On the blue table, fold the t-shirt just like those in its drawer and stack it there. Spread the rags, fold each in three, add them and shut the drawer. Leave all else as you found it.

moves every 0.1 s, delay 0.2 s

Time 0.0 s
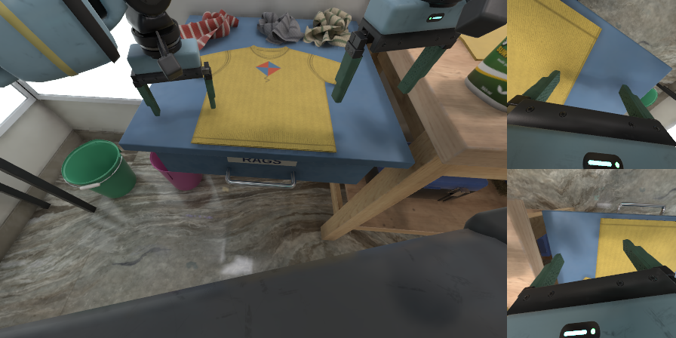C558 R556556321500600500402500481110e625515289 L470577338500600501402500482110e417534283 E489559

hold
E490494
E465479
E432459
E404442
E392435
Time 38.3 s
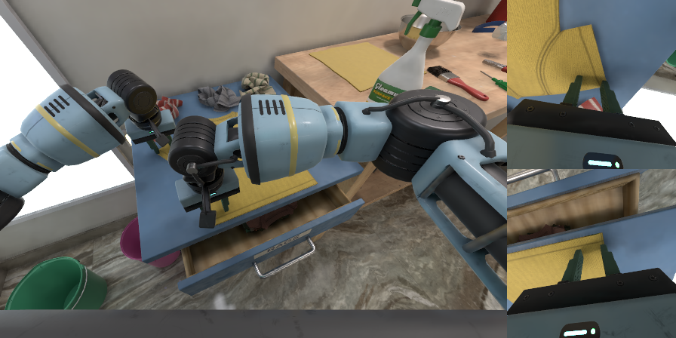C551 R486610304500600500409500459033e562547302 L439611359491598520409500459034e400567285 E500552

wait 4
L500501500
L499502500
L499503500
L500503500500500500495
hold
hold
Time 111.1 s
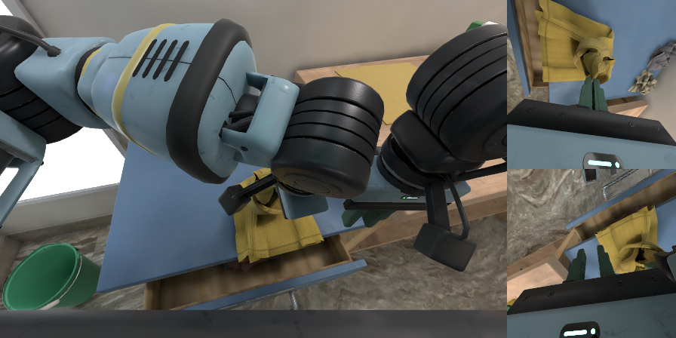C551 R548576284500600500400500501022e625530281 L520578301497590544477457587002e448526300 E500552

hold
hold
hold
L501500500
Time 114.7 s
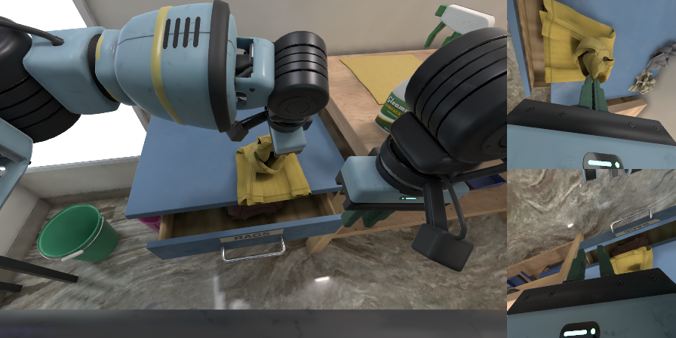C551 R548577284500600500400500501022e625530281 L520579334501590545485456589002e443528301 E500552

L501500516501501500500 B484495506
L501500516 B484495506
L501500516500501500500 B484495506
L501500515500502499500 B484495506
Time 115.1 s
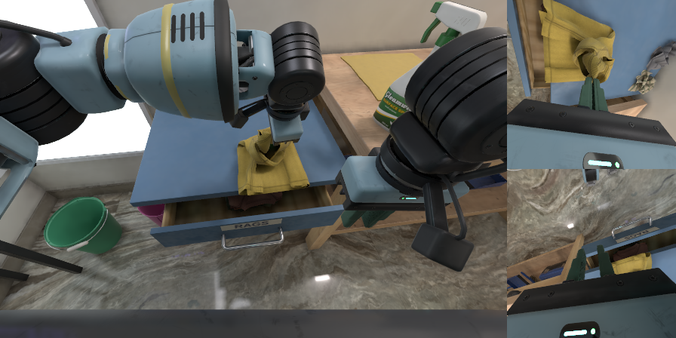C551 R548576284500600500400500501022e625530281 L520579341501589545486456588002e444529301 E500552

L501500515 B484495506
L500500515500501500500 B485495506
L501500515 B485495505
L502500514500501500500e506499500 B486496505
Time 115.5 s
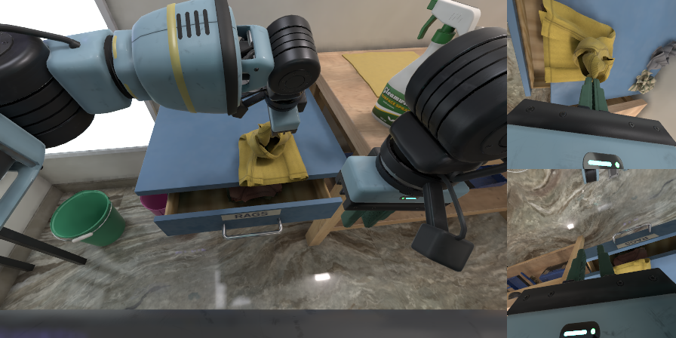C551 R548576284500600500400500501022e625530281 L521579348502590545488456589002e446531301 E500552

L502500513e504498499 B486496505
L500499513501501500500 B487496505
L501500513 B487496505
L501501512500501500500 B488496504
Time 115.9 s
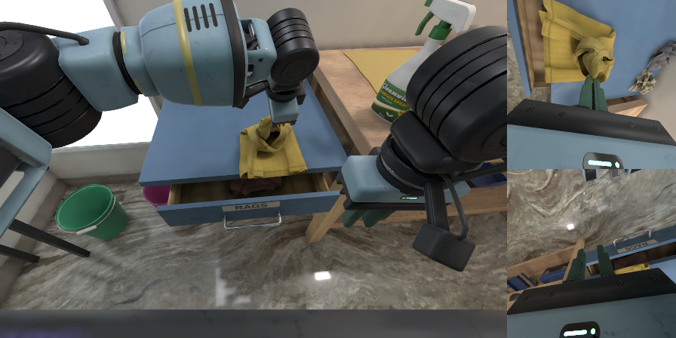C551 R548576284500600500400500501022e625530281 L521579353503590544488456589002e447530302 E500552

L501500511 B488496504
L501500510500501500500 B489497504
L501500510 B490497504
L501500510 B491497503
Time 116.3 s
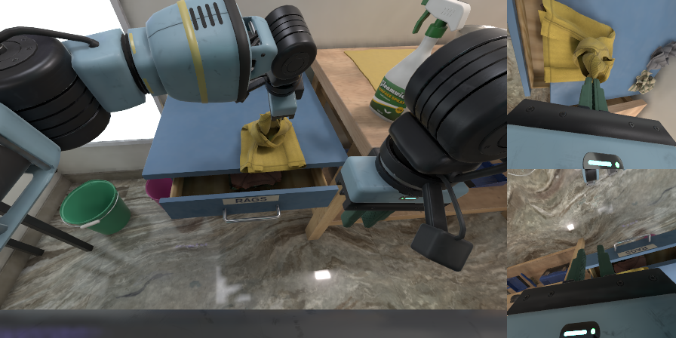C551 R548577284500600500400500501022e625530281 L522579358503590544490456589002e449531302 E500552

L501500509500501500500 B491497503
L502500507 B492498503
L501500506 B493498503
L500500506 B494498502
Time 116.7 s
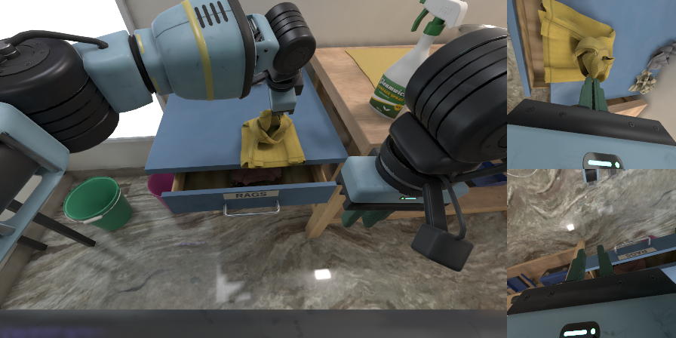C551 R548577284500600500400500501022e624530281 L522579362504590544491456589002e452532301 E500552

L500500506 B495499502
L501500504 B496499501
L500500503 B496499501
L500500502501501500500
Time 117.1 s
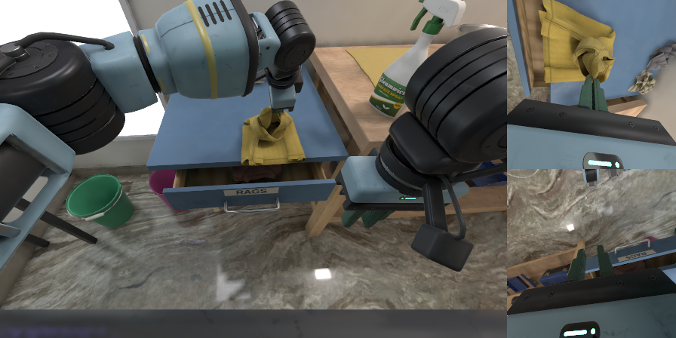C551 R548577284500600500400500501022e625530281 L522579365504590544491456589002e454533301 E500552

B498499501
L500500502
hold
hold
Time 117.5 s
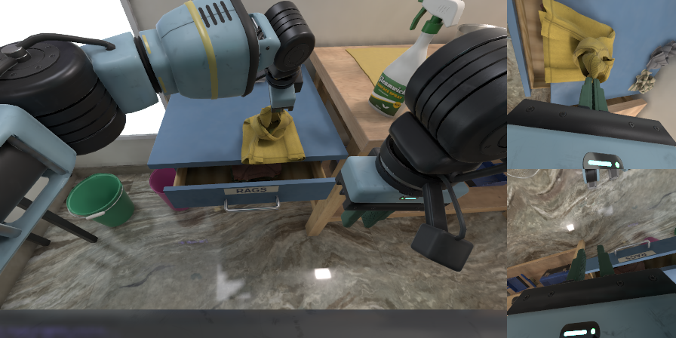C551 R548577284500600500400500501022e625530281 L522579365504589545492455589002e454533301 E500552

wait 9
L500500499
L500500498 B501500500
L500500498 B503501499
L500500497 B504501498
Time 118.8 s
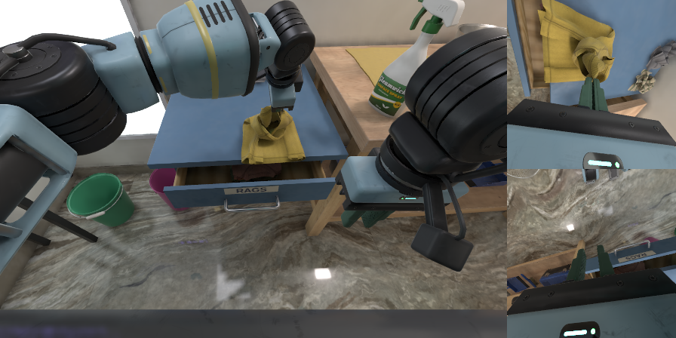C551 R548577284500600500400500501022e625530281 L523579365504589545492455589002e454533301 E500552

L499500497 B504501498
L499500496500499500500 B505502499
L499500494 B506502498
L499500493 B507502497
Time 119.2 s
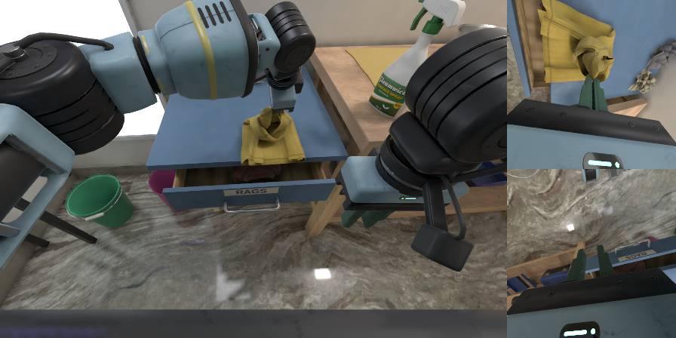C551 R548577284500600500400500501022e625530280 L522579364504589545492455589002e453533301 E500552

L499500493 B507502497
L500500492 B508503497
L499500491500499500500 B509503497
L499500491 B510503497
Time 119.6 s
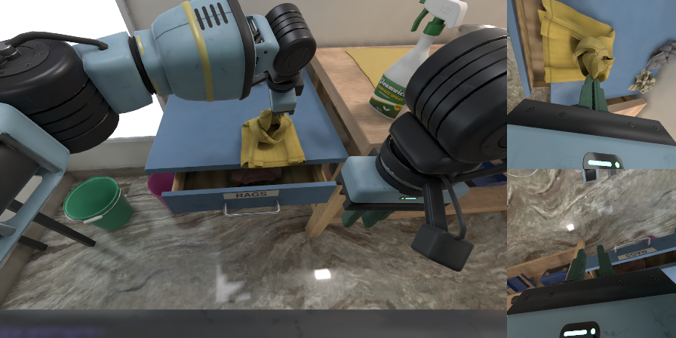C551 R548577284500600500400500501022e625530281 L522579361504589545491455589002e451532301 E500552

L499500490 B511503496
L499500489499499500500 B511504496
L499500488 B512504495
L499500488500499500500 B512504495
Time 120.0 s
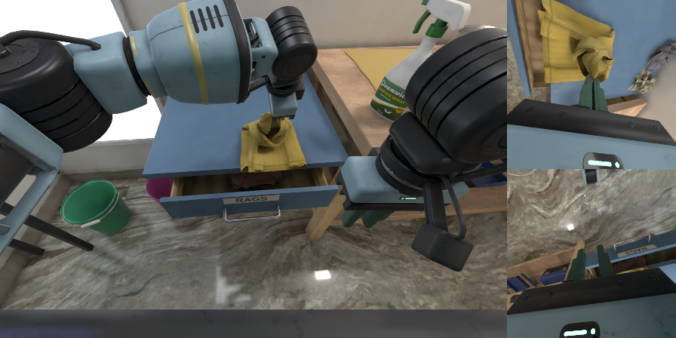C551 R548577284500600500400500501022e625530281 L522579357504589545490455589002e449532301 E500552

L499500488 B513504495
L499501487500499500500 B514504495
L498500486500498500500 B514504495
L499500486e498495500 B515505495
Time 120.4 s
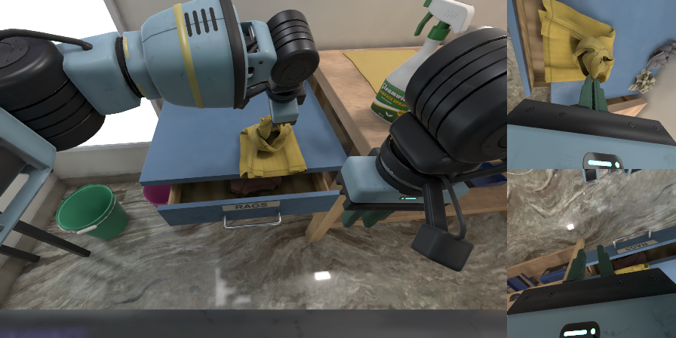C551 R548577284500600500400500501022e624530281 L521579351503589545489455589002e446532303 E500552

L500500485 B515505495
L499500485499499500500 B516505494
L499499485 B516505494
L499500484500499501500 B516505494
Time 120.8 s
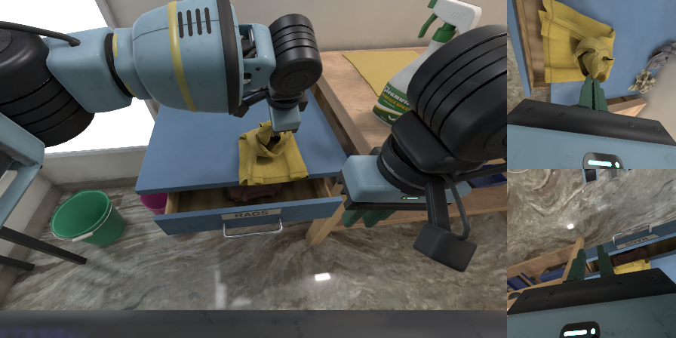C551 R548576283500600500400500501022e625530281 L521578346502589545487455588002e445530301 E500552

L499500484500499501500 B516505494
L499500484500498500500 B516505494
L500500484 B517505494
L500500484500499500500 B517505494
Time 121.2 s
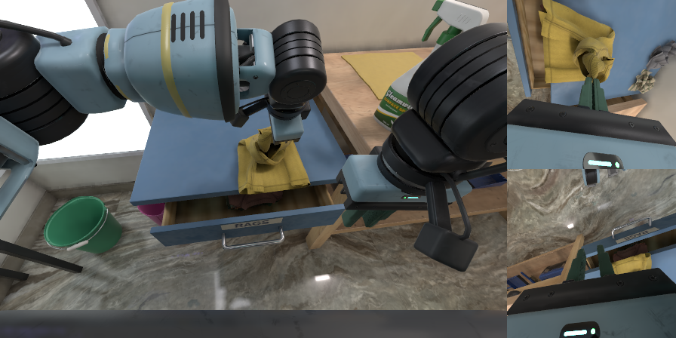C551 R548576283500600500400500501022e625530281 L520578339501589545486455588002e444529301 E500552

L500500484499499500500 B517505494
L500500484499499500500 B517505494
L499500483500499500500e499494499 B516505494
L499500484500499500500e501494499 B516505493
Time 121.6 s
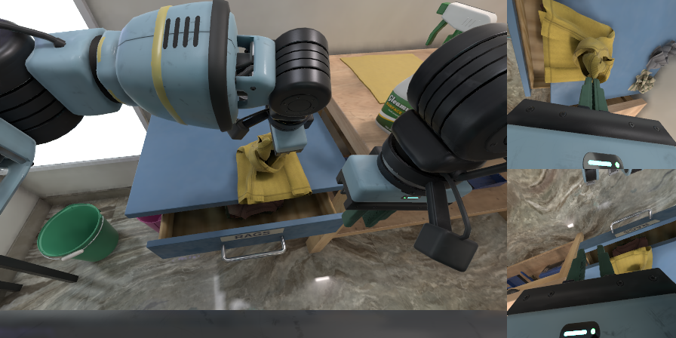C551 R548576283500600500400500501022e624530281 L520578331500589545484456588002e443529302 E500552

L500500484500498500500 B516505494
L500501484 B517505494
L500500485 B516505494
L500500485500499501500 B516505494
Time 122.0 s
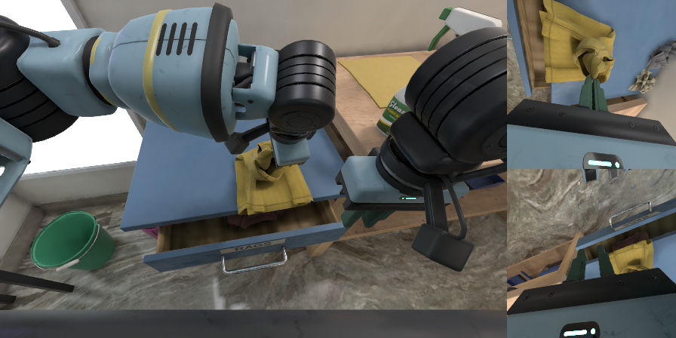C551 R548577284500600500400500501022e624530281 L520579324500589545482456588002e443528302 E500552

L501500485 B515505495
L501499485500499500500 B515505495
L500499486 B514505494
L500500486500499500500 B514504494
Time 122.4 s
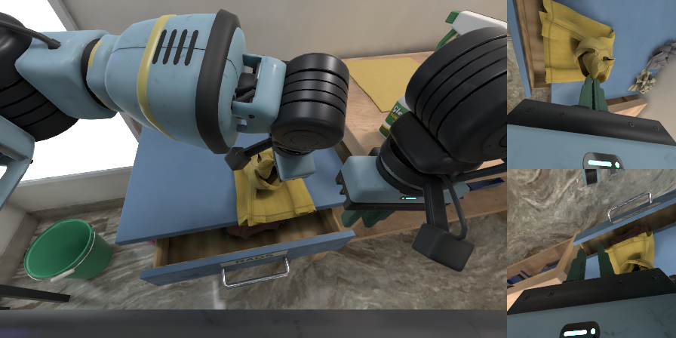C551 R548576284500600500400500501022e625530281 L520579319499589545481455587002e444527301 E500552

L500500487 B513504495
L501500488499499500500 B513504496
L500500488499498500500 B512504496
L500500489 B512504496
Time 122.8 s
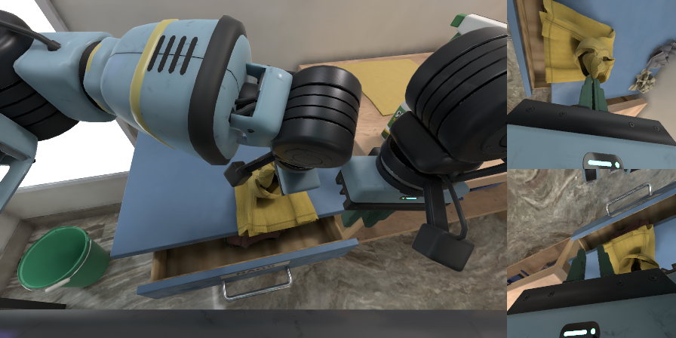C551 R548576284500600500400500501022e624530281 L520579312498589545480455587002e445527302 E500552

L501500489 B511503496
L501500490 B510503496
L500500491500499500500 B509503496
L500500492 B509503497
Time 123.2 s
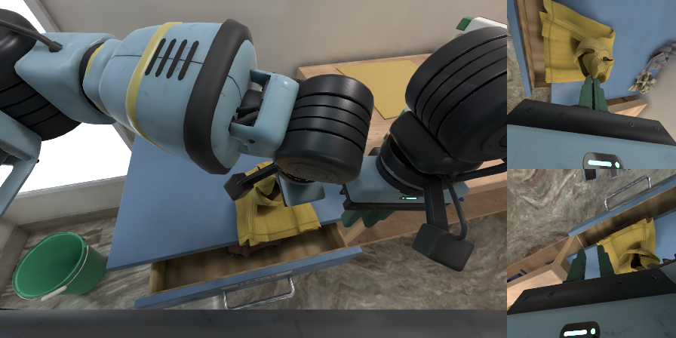C551 R548576284500600500400500501022e625530281 L521579307498589545479456587002e447527301 E500552

L500500492 B508502497
L501500493 B507502497
L501500494500499500500 B506502498
L500500495 B506502498
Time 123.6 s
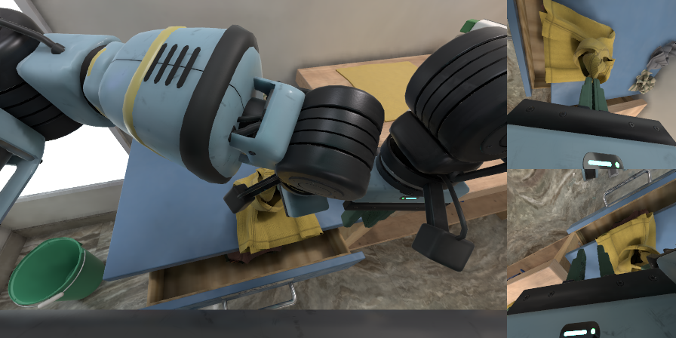C551 R548576284500600500400500501022e625530281 L521579304497589545478456587002e448527301 E500552

L500500496 B505502498
L500500497 B503501499
L500500497 B502501499
L501499497
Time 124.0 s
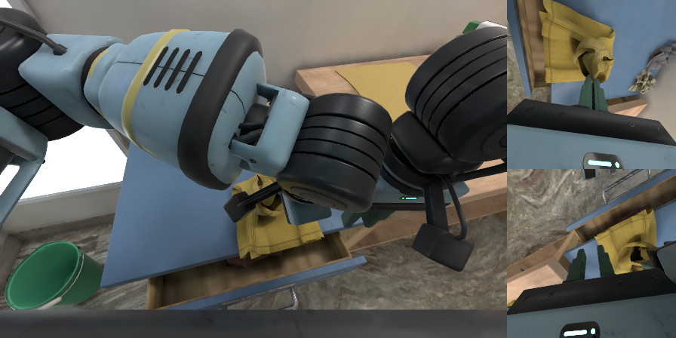C551 R548576284500600500400500501022e625530281 L521579302497589545477456587002e449527301 E500552

B501500500
L500500500
hold
hold
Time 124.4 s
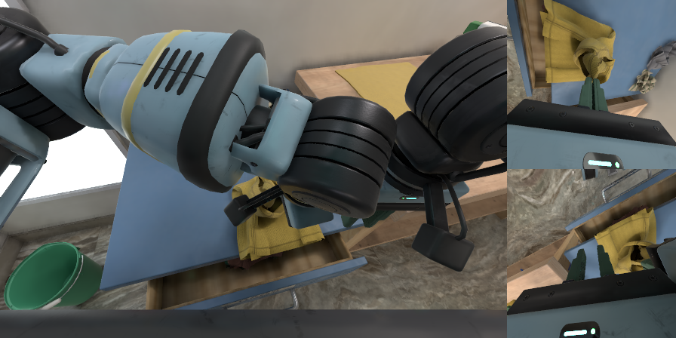C551 R548576284500600500400500501022e625530281 L521579301497589545477456587002e449527301 E500552

hold
hold
L499496504499500500500
L498493509498500499500
L496489514497500499500
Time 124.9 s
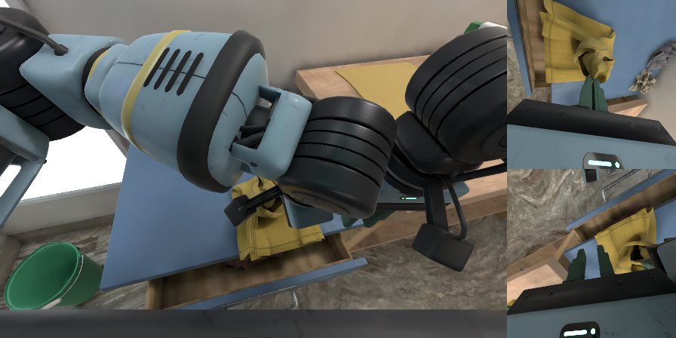C551 R548576284500600500400500501022e625530281 L521579301497589545477456587002e449527301 E500552

L495488518496500499500
L495487519496500499500
L495489519496500499500
L496491519496500499500
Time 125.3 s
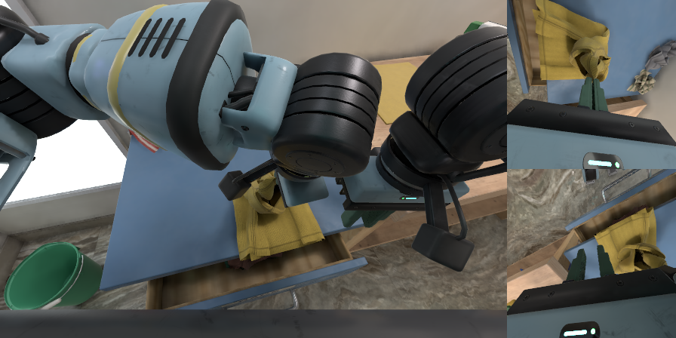C551 R548576284500600500400500501022e625530281 L519575307498591541477460589002e445526301 E500552

L496492519496500499500
L495494519496500499500
L495496520497500499500
L495498520497501498500
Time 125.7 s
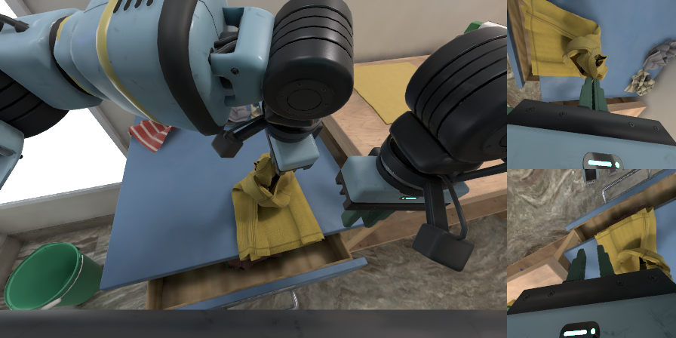C551 R548576284500600500400500501022e625530281 L517570316499594534476467591002e440526301 E500552

L495500520497501498500
L494502520497500498500
L495503520497500497500e494504501
L495504521497500497500e494503500
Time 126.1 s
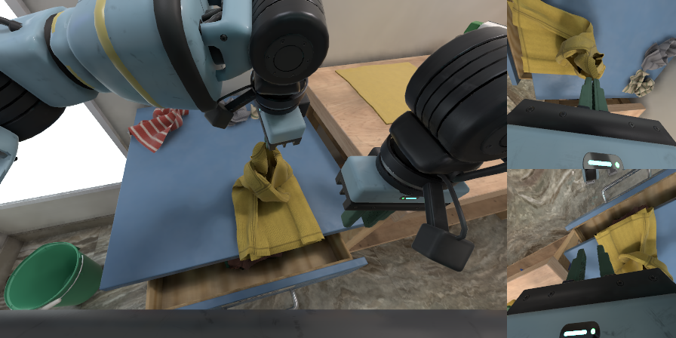C551 R548576284500600500400500501022e625530281 L515570324502596529476472593002e438528301 E500552

L494505522497500498500
L494506521496501498500
L495507521496501497500
L495508521497500497500
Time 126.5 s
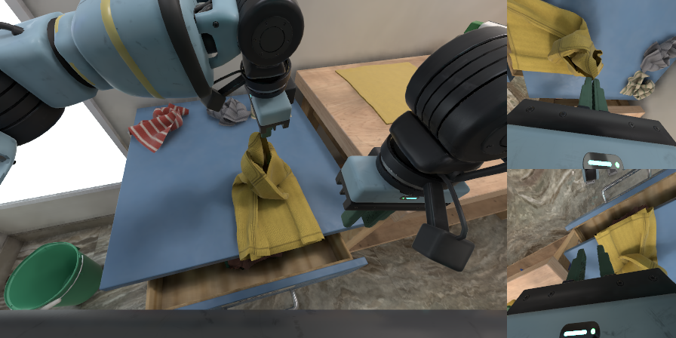C551 R548576284500600500400500501022e625530281 L512571333505597524475478594002e436531301 E500552

L495508521497500497500
L495508520497500498500
L495509520497501498500
L495509519497501497500
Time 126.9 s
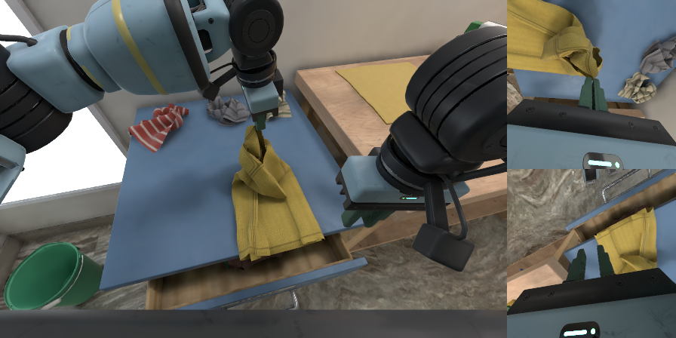C551 R548576284500600500400500501022e625530281 L510575343510598519475484596002e436534301 E500552

L495510518497500497500
L496510517498500498500
L496510517498500498500
L496512516498500498500
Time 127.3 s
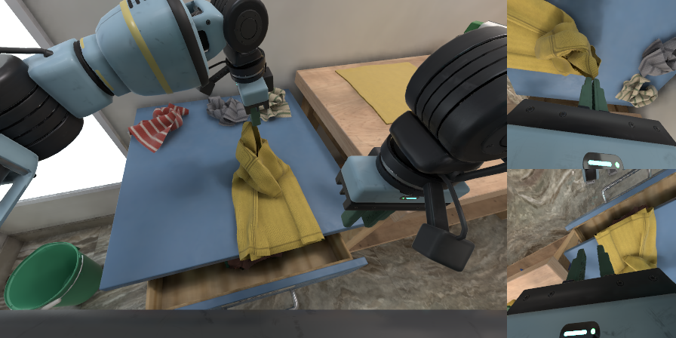C551 R548576284500600500400500501022e625530281 L508578350513598514475489596002e437537302 E500552

L496515516498500498500
L496516515498501498500
L496517515498500498500
L496518515498500498500e510507501
